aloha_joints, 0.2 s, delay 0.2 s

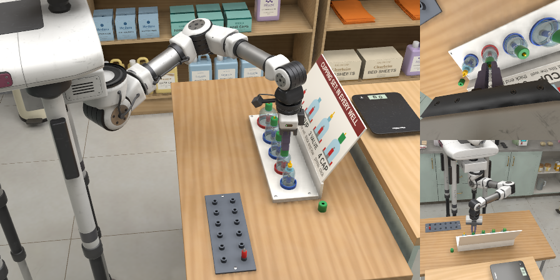R joints -30 105 85 101 74 91 129, 699 -195 108, 1 -1 -100, 36 93 -1, 8. Torso joints 532. Base. Camera 163 -1193 991, 24 76 -61, 95 -31 -2
[-0.517, 1.839, 1.488, 1.769, 1.295, 1.583, 2.246, 0.08, 0.532, 0.000, 0.000, 0.000]

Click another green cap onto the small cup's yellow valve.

[-0.517, 1.849, 1.478, 1.764, 1.279, 1.596, 2.249, 0.30, 0.531, 0.000, 0.000, 0.000]
